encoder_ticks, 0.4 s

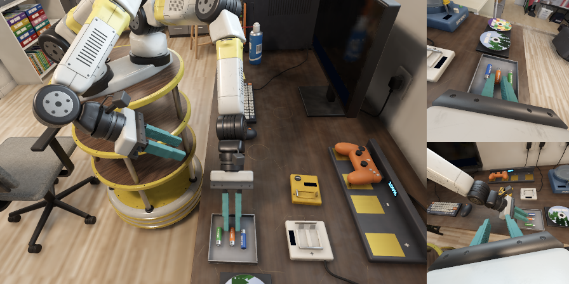R joints -32 64 -78 105 99 98 45, 660 -128 225, 33 68 -66, 90 -44 0, 40. L joints 6 72 25 79 116 6 12, 818 -103 28, 54 -54 -64, -71 -70 0, 18. Camera 1066 -326 648, -58 44 -68, 66 75 -7
1686,2777,1161,3239,3179,3168,2557,40,2121,2863,2331,2944,3368,2117,2182,18

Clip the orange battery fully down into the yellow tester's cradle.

1687,2777,1161,3239,3179,3168,2557,40,2121,2868,2334,2938,3365,2115,2182,0
